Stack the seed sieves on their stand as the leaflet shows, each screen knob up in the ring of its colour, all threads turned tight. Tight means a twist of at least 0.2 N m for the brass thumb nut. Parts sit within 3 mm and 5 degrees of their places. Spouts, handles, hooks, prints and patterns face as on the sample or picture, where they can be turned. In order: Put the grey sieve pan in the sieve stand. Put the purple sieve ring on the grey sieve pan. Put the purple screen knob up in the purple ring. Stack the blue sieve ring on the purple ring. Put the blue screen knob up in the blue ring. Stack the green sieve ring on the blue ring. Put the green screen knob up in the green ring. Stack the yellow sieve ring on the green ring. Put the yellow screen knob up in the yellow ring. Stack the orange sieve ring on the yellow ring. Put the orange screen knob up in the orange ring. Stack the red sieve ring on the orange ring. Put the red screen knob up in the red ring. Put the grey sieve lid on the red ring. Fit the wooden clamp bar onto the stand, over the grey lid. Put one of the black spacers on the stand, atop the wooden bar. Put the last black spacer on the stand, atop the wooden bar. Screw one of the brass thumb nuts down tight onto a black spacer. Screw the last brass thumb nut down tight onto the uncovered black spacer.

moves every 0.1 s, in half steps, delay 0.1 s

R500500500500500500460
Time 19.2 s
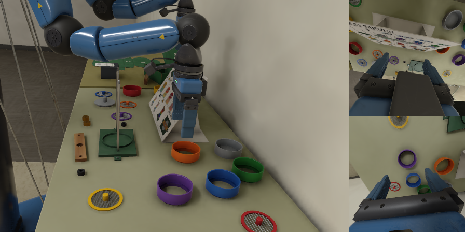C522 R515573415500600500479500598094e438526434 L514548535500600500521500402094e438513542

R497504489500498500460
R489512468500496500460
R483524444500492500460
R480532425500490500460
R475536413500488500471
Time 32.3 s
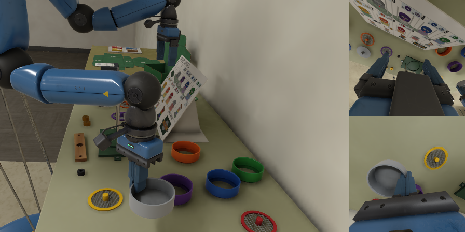C522 R489601392500600499422501562004e411543410 L499558528500600500546500411094e424523515

R456506594502490500500
R452508591502488500500
R446508590502488500500
R441510586502490500500
R434512580502490500500
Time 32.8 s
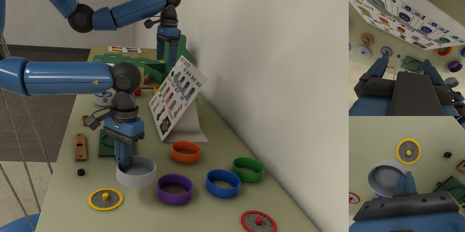C522 R475603417500600499416500554004e396541406 L499558528500600500545500411094e424523515

R429512577502488500500
R426512572502488500500
R421512567502488500500
R417512566502488500500
R419512566502486500500
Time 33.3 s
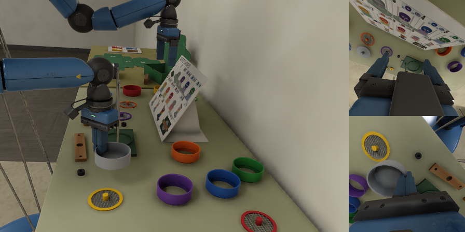C522 R454606436501600499410501544004e390537390 L499558528500600500545500411094e424523515

R428512573502486500500
R436510583502486500500
R450508592501486502500
R465508596500484502500
R484504603500482502500
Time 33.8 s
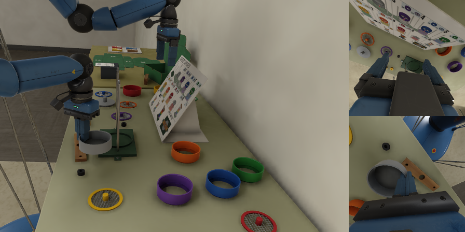C522 R439609459501600500405501530004e407540386 L499558528500600500545500411094e424523515

R505500602502482500500
R537498592502478500500
R557500576500476500500
R555514551500478500500
R542526529500482500500
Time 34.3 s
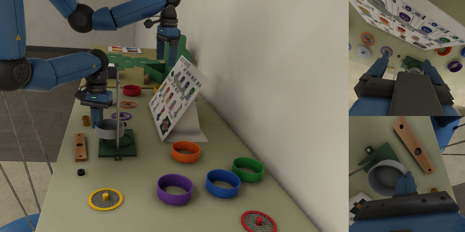C522 R448611481500600500401500510004e416543408 L499558528500600500546500411094e424523515

R524522512500488498500
R508512502
R500506500
R498500500500500500500
hold
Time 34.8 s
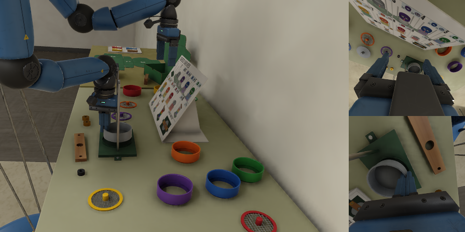C522 R451614483500600500400500505004e418543411 L499558528500600500545500411094e424523515

hold
R500510500
R498518500
R498518500
R500514500
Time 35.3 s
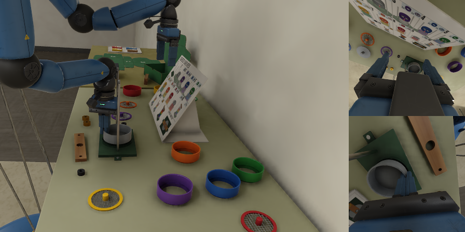C522 R451617483500600500400500505004e418543411 L499558528500600500546500411094e424523515

R500512500
R500508500
R500506500
hold
hold
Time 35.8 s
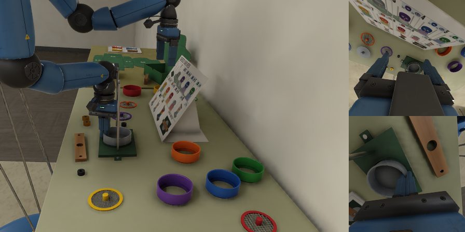C522 R451619483500600500400500505004e418543412 L499558528500600500545500411094e424523515

hold
R500500500500500500518
hold
hold
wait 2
R500500500
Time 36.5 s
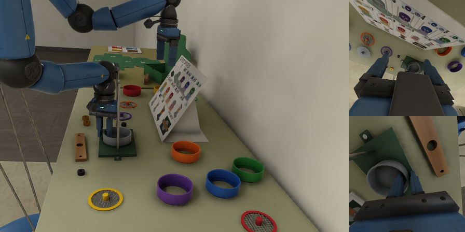C522 R451619483500600500400500505022e418543412 L499558528500600500546500411094e424523515

R500492500
R500476500
R500464498
R500458498
R494452490500500500510
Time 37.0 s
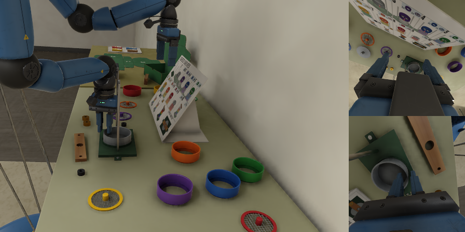C522 R451612482500600500400500505022e417543410 L499558528500600500546500411094e424523515

R486444474
R478452449
R472470425
R476484407
R490492401
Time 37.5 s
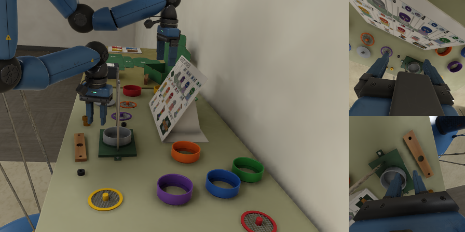C522 R446602467500600500400500505032e410542395 L499558528500600500546500411094e424523515

R514498404
R541500413
R562500425
R575502432
R580502438
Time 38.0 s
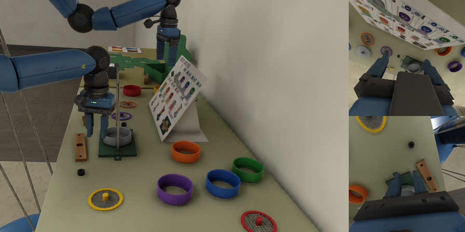C522 R457601444500600501400500505032e396539392 L499558528500600500546500411094e424523515

R584500439
R587500442
R588502444
R588504446
R590506446
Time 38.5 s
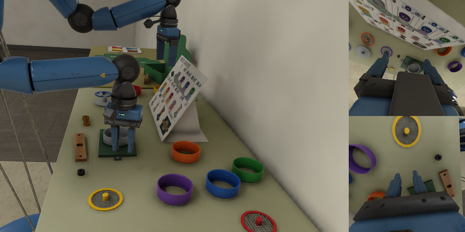C522 R480602428500600501400500505032e404542405 L499558528500600500546500411094e424523515

R591510449
R591516451
R578524460
R552532472
R531532485
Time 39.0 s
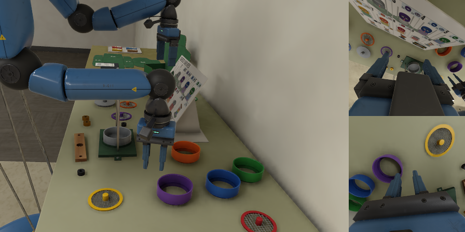C522 R501608416500600500400500505032e422543409 L499558528500600500546500411094e424523515

R514520495
R502508499
hold
hold
hold
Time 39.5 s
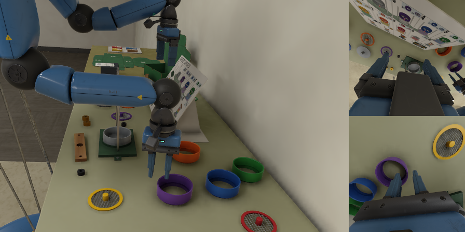C522 R503611416500600500400500505032e424543410 L499558528500600500546500411094e424523515

R500520500
R500540500500498500500
R500542500
R500534500500500500468
R500524500
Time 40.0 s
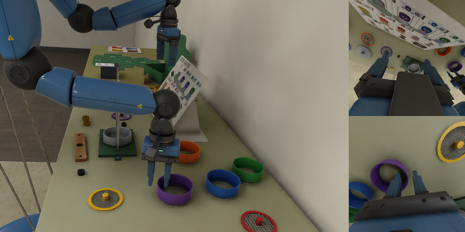C522 R503619416500600500400500504032e425543410 L499558528500600500546500411094e424523515

R500514500
hold
hold
hold
hold
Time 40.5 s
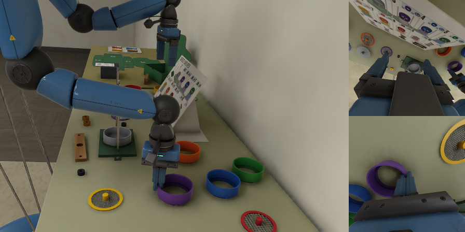C522 R503621416500600500400500504004e426543410 L499558528500600500546500411094e424523515

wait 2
R500480498
R496460501
R472454512
R444458525
R422468538500502500500
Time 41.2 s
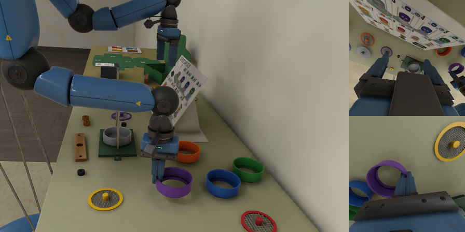C522 R499613417500600500400500505004e418543409 L499558528500600500545500411094e424523515

R409478543
R404484546
R405488548
R405490548501502502500
R405492550
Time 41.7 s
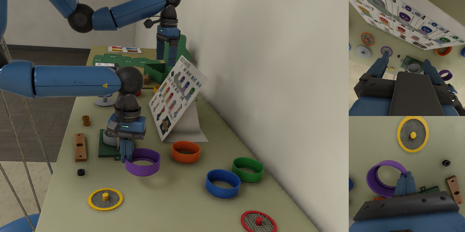C522 R474608429500600499400500506004e397541401 L499558528500600500546500411094e424523515

R406492553
R408494555
R411494560
R415494567
R423494575
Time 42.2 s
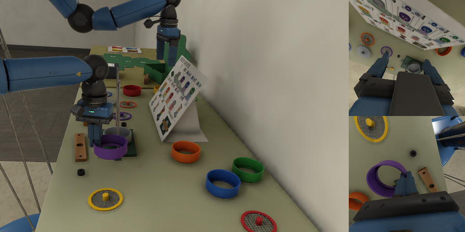C522 R449606444500600499400500506004e397537384 L499558528500600500546500411094e424523515

R437494585
R465496596
R494496604
R526498600500498500500
R550500587
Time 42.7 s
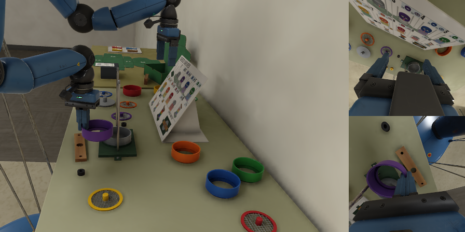C522 R439605469500600500400500506004e412542397 L499558528500600500545500411094e424523515

R556506566502498500500
R547510543
R530510522
R513506507
hold
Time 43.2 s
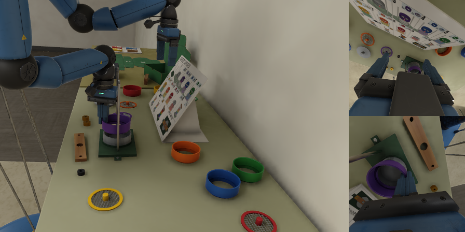C522 R450607482499600500400499505004e417543410 L499558528500600500545500411094e424523515

hold
R498500500
hold
R500502500
R500510500
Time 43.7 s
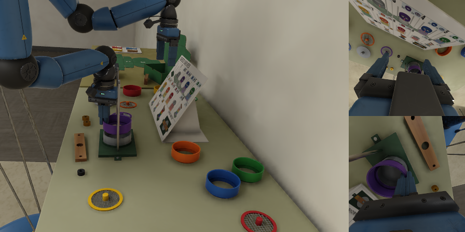C522 R450607482500600500400500505004e417543410 L499558528500600500546500411094e424523515

R500518502
R500518502
R500516500
R502512500
R500508500
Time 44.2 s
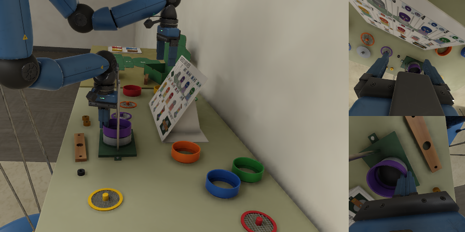C522 R451612482500600500400499505004e417543410 L499558528500600500546500411094e424523515

hold
R498502500500500500500
hold
hold
R500504500500500500518
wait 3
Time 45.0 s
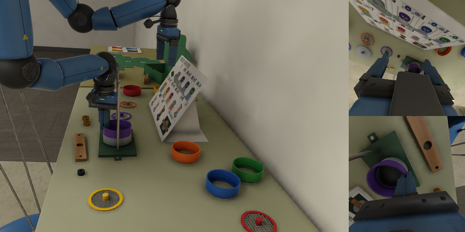C522 R451612482500600500400500505008e417543411 L499558528500600500545500411094e424523515

R500500500
hold
R500490500 L493506502500504500460
R500476500 L482516506500512500460
R498464500 L468530511500520500460
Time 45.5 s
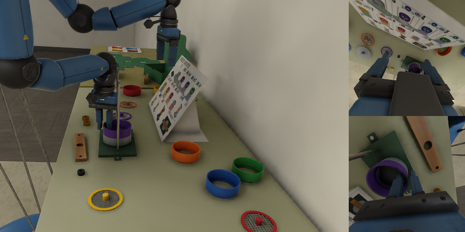C522 R451611483500600500400500505022e417543410 L498559528500600500543500410094e422524515

R498458500 L459544514500526500500
R507448498 L450552518500532500460
R521436491 L446554519500534500464
R541432486500502500500 L448554518500534500500
R563436479500504500500 L448554518500534500500
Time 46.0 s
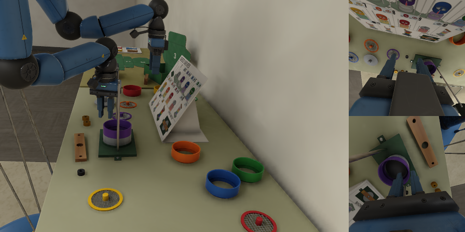C522 R454596481500600500400500505022e417543410 L485572533500600500517500401043e408533515

R580450479 L448554518500534500500
R591466482498504500500 L448552520500534500500
R596490481 L448552520500534500500
R595516477 L448554520500534500500
R582534461 L448556518502534500500
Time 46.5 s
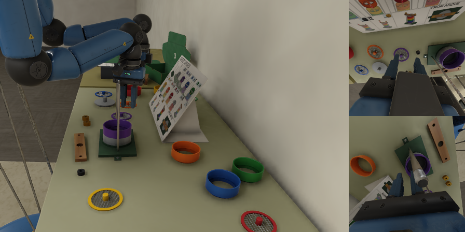C522 R477587476500600500400500508022e425542418 L471587538500600499483499401042e394539514

R563542440 L448558518502534500500
R541542420500498500500 L449562516500534500500
R523540409 L451568514500534500500
R513538408500496498500 L462566511500530500500
R508536411 L478560507500522500500
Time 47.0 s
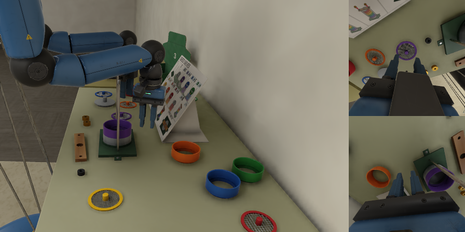C522 R491598456499600500400499507022e423543412 L457605542500600500453500412042e383541512

R506530427498498500500 L491544504500512500500
R504522445498498500500 L498526501502506500500
R502512468 L501510502
R502504486
hold
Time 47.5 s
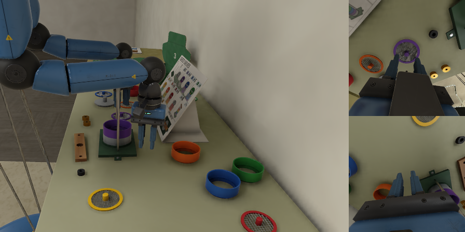C522 R492604441500600500400500505022e418543410 L455613543500600500445500417042e383541512

hold
hold
L500520500
L500538500
L500542500
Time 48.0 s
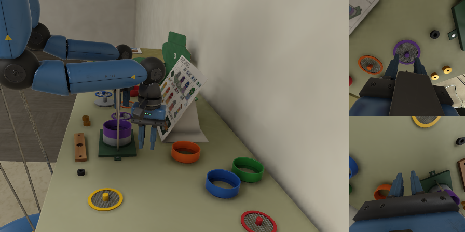C522 R492604441500600500400500505022e418543410 L455617543500600500445500416042e384541512

L500536500498500500460
L500524500498500500460
L500512500500500498460
L500506500
hold
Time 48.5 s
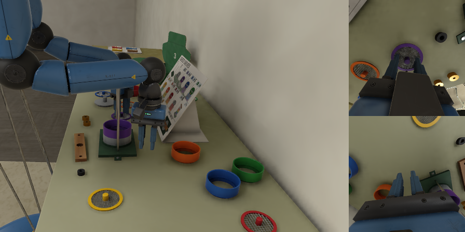C522 R492604441500600500400500505022e418543410 L455623543500600500445500416029e385541513

L500498500500500500471
hold
hold
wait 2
L500500498
hold
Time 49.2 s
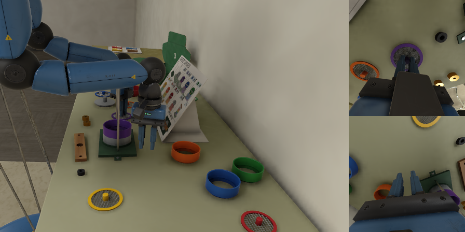C522 R492604441500600500400500505022e418543410 L455623543500600500445500416014e385541513

hold
hold
L500480502
L499458498
L489448477500502502500
L479446453500504502500
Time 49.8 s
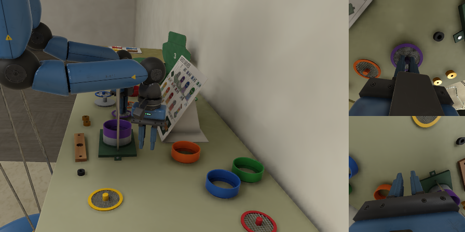C522 R492604441500600500400500505022e418543410 L455617542500600500445500417014e382542511

L468450430500506500500
L461460412500508500500
L459470403500506500500
L461474401498506500500
L461478401498506501500
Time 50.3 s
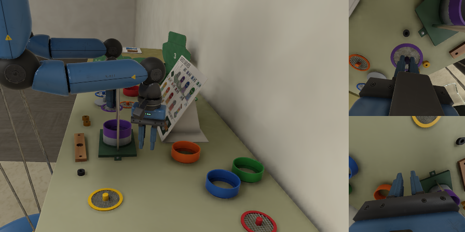C522 R492604441500600500400500505022e418543410 L446606521500600501440501420014e366543505

L465480400500506502500
L475480397500508500500
L485480395498508500500
L512482402498510501500
L546482415498512501500
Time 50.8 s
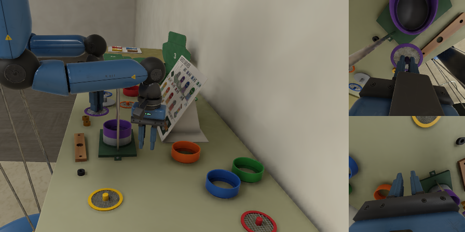C522 R492604441500600500400500505022e418543410 L440600493500600501435501424014e363543506

L577486439498512501500
L594494464498510500500
L580506485500508500500
L556518500500508500500
L530518503
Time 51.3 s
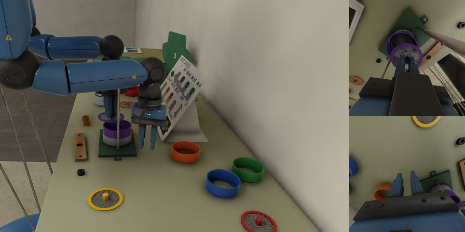C522 R492604441500600500400500505022e418543410 L460599481499600500428499431014e384541501

L510512502
L500504500
hold
R500500500
hold
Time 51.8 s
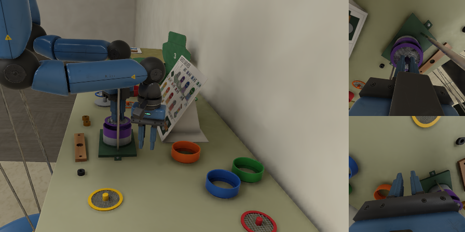C522 R492604441500600500400500505022e418543410 L462601482500600500427500432014e385541501

L500502500
L498510500
L498518500
L500518500500502498500
L500516500
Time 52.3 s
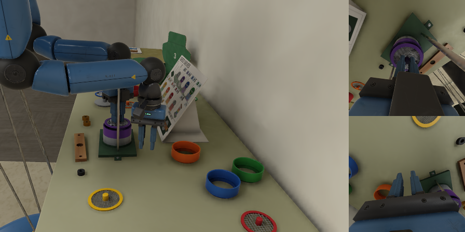C522 R492604441500600500400500505022e418543410 L462604482500600500427500432014e385541501

L500516500500500500500
L500518500
L500516500
L498518500
L500518500
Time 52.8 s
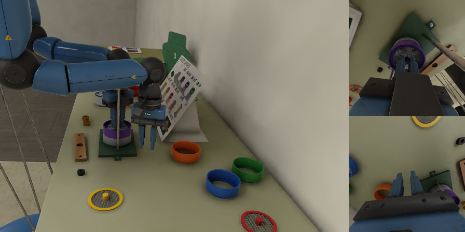C522 R492604441500600500400500505022e418543410 L462609482500600500426500432014e385541501

L500516500
L500508500
L500502500
hold
hold
L500502500500500500520
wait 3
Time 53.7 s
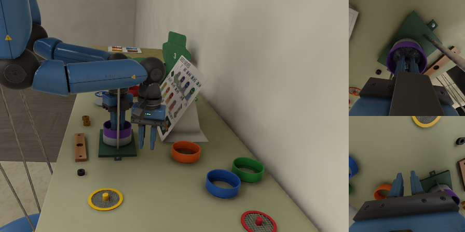C522 R492604441500600500400500505022e418543410 L462612482500600500426500432014e386541501

hold
hold
hold
hold
R511500497500500500510 L498490500
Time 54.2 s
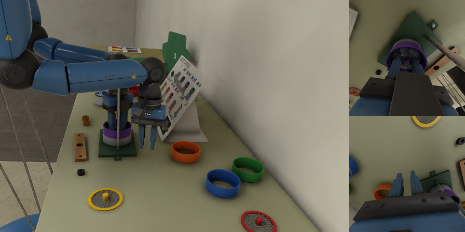C522 R492604441500600500400500505022e418543410 L462612482500600500426500432034e386541501

R534502490 L500474500
R560502482 L500462500
R581504473 L500458500
R597506469 L486458498
R603506468 L458462495500504500500
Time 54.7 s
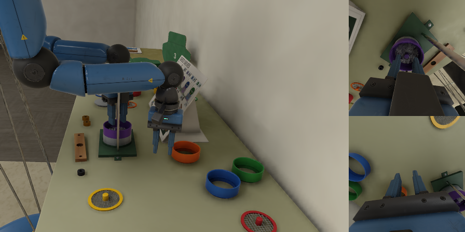C522 R510605435500600500400500505032e433541414 L461602482500600500426500432034e383542501

R603508468 L432474499500506500500
R601510468 L415490511500506500500
R590512471 L413502534500506500500
R569516478 L426510557500506502500
R545516487 L452514576500506502500
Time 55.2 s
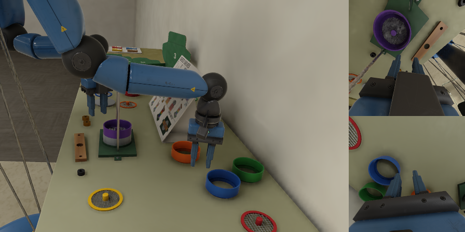C522 R535609428499600500400499505032e459533416 L440600488500600500422500437034e362543506

R522512493 L479518590500506500500
R509508498 L501520593502506500500
L520522592502508500500
L535526589500508500500
L542528585500508500500
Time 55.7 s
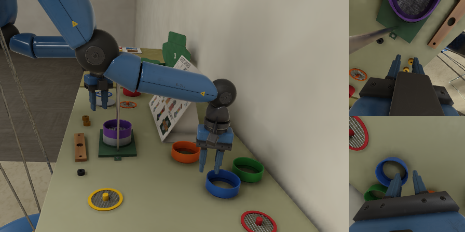C522 R538611427500600500400500505032e462531416 L441606513500600499418499442034e362543504

L546530580502510499500
L545530573502508499500
L541526560502506500500
L532520543502506500500
L520512526
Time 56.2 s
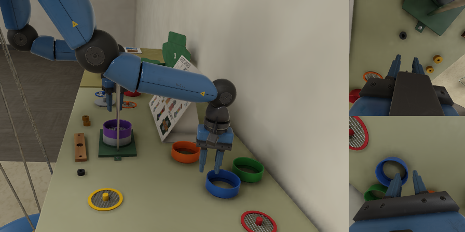C522 R538611427500600500400500505032e462531416 L453614531500600499414499449034e377543508

L508504510
hold
hold
hold
R500518500500498500500
